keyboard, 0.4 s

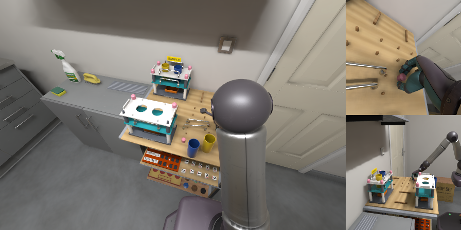R 273 654 484, 2 100 3, 59 -3 80, 24, tips 15 26 125, 24 65 126, 6 64 126, -10 40 66, -21 39 59. Base. Camera 1517, 0 75 66, 100 0 0

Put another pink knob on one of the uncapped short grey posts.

> r7 s1 x24 thumb 3 27 -12 index -3 -19 -6 middle -1 -18 -7 ring 0 0 -3 little 1 0 -2
